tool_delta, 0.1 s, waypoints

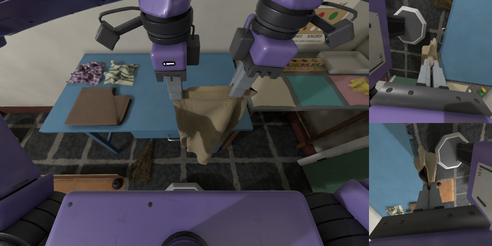R 116 222 215, -9 100 0, 0 0 -100, 6. L -19 230 215, 3 100 0, 0 1 100, 9. Base. Head 0 60. Camera 1436, 0 87 50, 100 0 0

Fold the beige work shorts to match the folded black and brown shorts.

R524500541500500499499 L481500544499500500497 B499500500
